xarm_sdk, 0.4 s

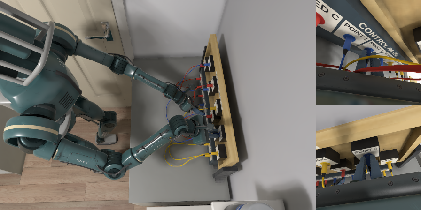R 726 -182 266, 78 3 -63, 3 -100 -1, 11. L 716 5 63, 78 -37 -51, 0 -81 59, 11. Base. Camera 500 -472 1173, -1 43 -90, 100 -3 -3
right.set_servo_cartesian([725.7, -181.6, 266.0, -179.1, -50.9, 0.7])
right.set_gripper_position(88)
left.set_servo_cartesian([715.9, 4.8, 63.2, 130.8, -39.3, 36.3])
left.set_gripper_position(83)
base.move(0.0, 0.0, 0.0)

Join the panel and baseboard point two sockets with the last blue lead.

right.set_servo_cartesian([730.6, -181.7, 266.3, -179.1, -52.5, 0.8])
right.set_gripper_position(7)
left.set_servo_cartesian([720.6, 6.6, 65.0, 129.7, -40.3, 37.7])
left.set_gripper_position(0)
base.move(0.7, 0.0, 0.0)
